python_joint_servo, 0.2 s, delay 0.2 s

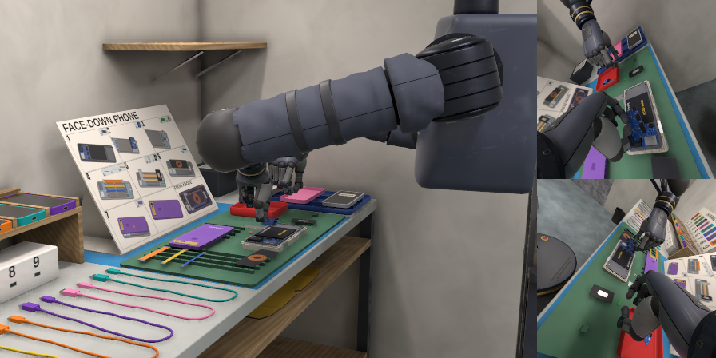R joints 13 56 -6 97 92 -88 -65, 443 -359 918, 0 0 -100, 21 98 0, 6, tips 18 32 106, 18 62 108, 6 44 74, -10 40 66, -21 39 60. L joints 74 10 -94 90 74 -45 0, 454 -147 905, 1 -2 -100, -15 99 -2, 0, tips 18 -35 106, 19 -54 108, 6 -45 63, -10 -43 56, -22 -42 51. Torso joints 732. Base. Camera 54 1215 1291, 27 -94 -20, -96 -27 0
right.servo_j([0.235, 0.979, -0.100, 1.699, 1.603, -1.533, -1.142])
right.gripper.move(0.006)
right.move_thumb(0.018, 0.032, 0.106)
right.move_index(0.018, 0.062, 0.108)
right.move_middle(0.006, 0.044, 0.074)
right.move_ring(-0.010, 0.040, 0.066)
right.move_little(-0.021, 0.039, 0.060)
left.servo_j([1.294, 0.175, -1.646, 1.566, 1.292, -0.782, -0.001])
left.gripper.move(0.000)
left.move_thumb(0.018, -0.035, 0.106)
left.move_index(0.019, -0.054, 0.108)
left.move_middle(0.006, -0.045, 0.063)
left.move_ring(-0.010, -0.043, 0.056)
left.move_little(-0.022, -0.042, 0.051)
torso.move(0.732)
base.move(0.000, 0.000, 0.000)

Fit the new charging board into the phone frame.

left.servo_j([1.258, 0.024, -1.604, 1.346, 1.546, -0.843, -0.454])
left.move_thumb(0.018, -0.041, 0.103)
left.move_index(0.020, -0.048, 0.104)
left.move_middle(0.006, -0.044, 0.063)
left.move_little(-0.021, -0.042, 0.051)
